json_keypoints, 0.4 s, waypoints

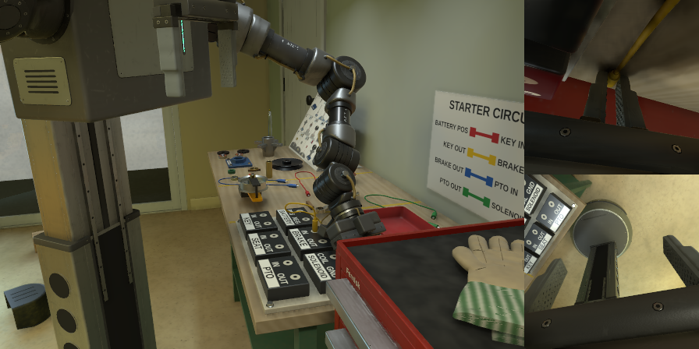R 344 -177 420, 0 0 -100, 0 -100 0, 110. L 517 132 17, 55 -42 -72, 61 79 0, 11. Base. Camera 630 -616 454, -42 86 -29, 90 42 -3
{"right": {"points": [343.5, -177.5, 540.1, 343.6, -112.2, 420.2, 343.6, -242.2, 420.0]}, "left": {"points": [451.4, 182.7, 103.5, 527.0, 144.3, 17.1, 507.8, 119.4, 17.1]}, "base": [0.0, 0.0, 0.000]}

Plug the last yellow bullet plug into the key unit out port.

{"right": {"points": [343.6, -177.8, 540.0, 343.7, -112.5, 420.1, 343.7, -242.5, 419.9]}, "left": {"points": [463.7, 165.8, 222.0, 506.4, 143.8, 111.6, 493.5, 127.9, 111.7]}, "base": [0.1, 0.0, 0.000]}
